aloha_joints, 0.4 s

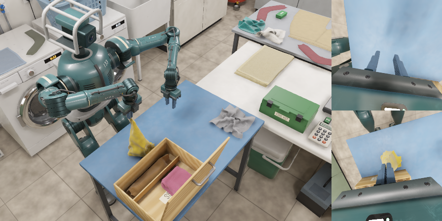R joints 122 17 -108 103 129 -79 76, 351 -18 1070, -19 1 -98, 2 100 0, 3. L joints 93 73 -104 127 85 -78 -36, 350 279 919, 1 -6 -100, 100 -1 1, 38. Torso joints 403. Base. Camera 1146 -596 2084, -48 50 -72, 75 66 -4
[1.619, 1.269, -1.813, 2.214, 1.491, -1.357, -0.630, 0.35, 2.129, 0.303, -1.888, 1.800, 2.259, -1.381, 1.330, 0.02, 0.403, 0.000, 0.000, 0.000]

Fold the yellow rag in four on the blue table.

[1.618, 1.269, -1.813, 2.214, 1.491, -1.357, -0.630, 0.35, 2.094, 0.406, -1.956, 1.891, 2.136, -1.317, 1.307, 0.05, 0.403, 0.000, 0.000, 0.000]
